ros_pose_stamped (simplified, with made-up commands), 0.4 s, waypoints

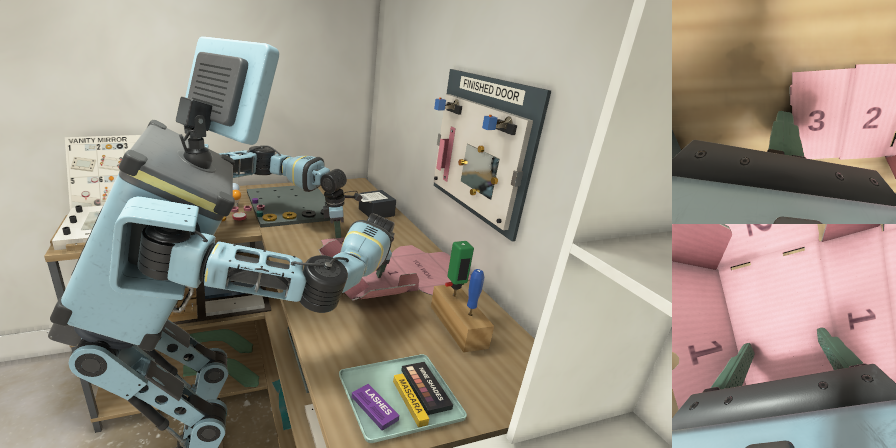R 582 -1 837, -3 36 -93, 100 9 0, 89. L 561 283 837, 12 -2 -99, -16 -99 0, 0. Base. Camera 236 -1100 1549, 20 88 -43, 98 -20 4
right_pose: {position: {x: 0.5823, y: -0.0008, z: 0.8375}, orientation: {x: -0.661, y: -0.727, z: -0.123, w: 0.136}}
right_gripper: {position: 0.0887}
left_pose: {position: {x: 0.5612, y: 0.2833, z: 0.8370}, orientation: {x: 0.995, y: -0.082, z: 0.059, w: 0.007}}
left_gripper: {position: 0.0000}
base: {forward: 0.0000, left: 0.0000, turn_left: 0.000}

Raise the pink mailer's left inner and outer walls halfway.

right_pose: {position: {x: 0.5806, y: 0.0014, z: 0.8257}, orientation: {x: -0.661, y: -0.728, z: -0.120, w: 0.139}}
right_gripper: {position: 0.0891}
left_pose: {position: {x: 0.5575, y: 0.2767, z: 0.8534}, orientation: {x: 0.957, y: 0.042, z: 0.268, w: 0.103}}
base: {forward: 0.0000, left: -0.0001, turn_left: 0.000}
